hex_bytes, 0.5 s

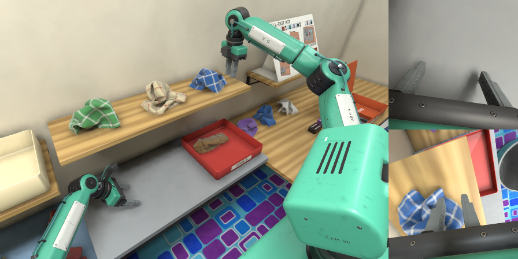R 152 368 864, -2 100 2, 47 3 -88, 26. L -260 739 528, 54 75 39, 60 -1 -80, 90. Base. Camera 1605, 0 61 79, 100 1 0

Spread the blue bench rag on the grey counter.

7CF6828527AB7FF6D8C378008008008008008002ED800800800
